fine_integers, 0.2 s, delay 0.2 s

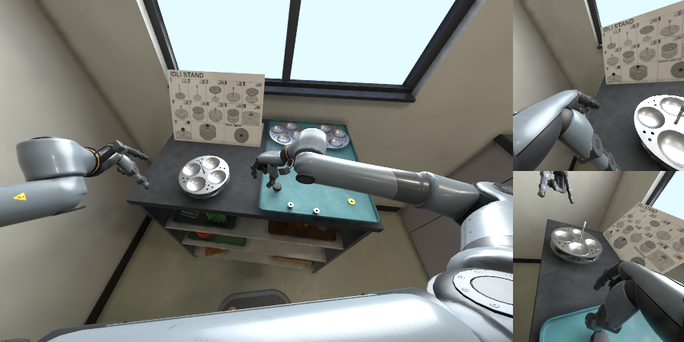R 486 -63 70, -13 17 -98, 78 62 1, 26, tips 17 17 124, 26 76 125, 6 44 75, -13 40 67. L 494 308 143, 11 -29 -95, -92 -40 2, 71, tips 17 13 122, 29 -105 124, 6 -43 75, -13 -40 67. Base. Head -5 50. Camera 126 -8 546, 64 -6 -77, -9 -100 0
48594,-6319,6982,-12809,-26568,-1475,2607,1691,1746,12381,2621,7635,12512,560,4371,7486,-1311,4029,6664,49418,30776,14345,24540,-16070,3713,7078,1713,1283,12191,2900,-10546,12365,560,-4344,7472,-1311,-4022,6658,0,0,0,-905,8724

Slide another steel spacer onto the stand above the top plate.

43022,-13389,5645,-8887,-28557,-659,1422,1692,2345,12335,2540,6616,12414,560,4372,7497,-1331,4024,6635,49355,31338,14753,24525,-16062,3615,7012,1723,1287,12205,2911,-10539,12402,560,-4345,7483,-1312,-4022,6668,-1,0,3,-911,8727
